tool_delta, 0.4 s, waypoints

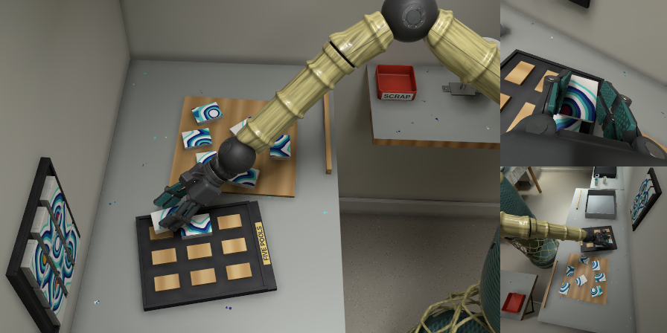R -185 1306 848, -72 64 -27, -28 8 96, 54. Base. Camera 1384, 1 80 60, 100 -1 0

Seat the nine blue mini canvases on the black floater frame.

R510494522490502508492 B500500500
